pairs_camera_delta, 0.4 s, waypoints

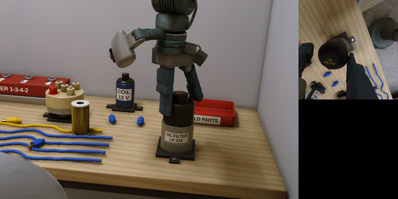R 41 21 899, -5 95 32, -77 17 -62, 84. Camera 429, 4 -94 -33

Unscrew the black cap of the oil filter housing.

position x=-8 y=-11 z=+31 rotation rx=-2.4 ry=+49.2 rz=+16.8
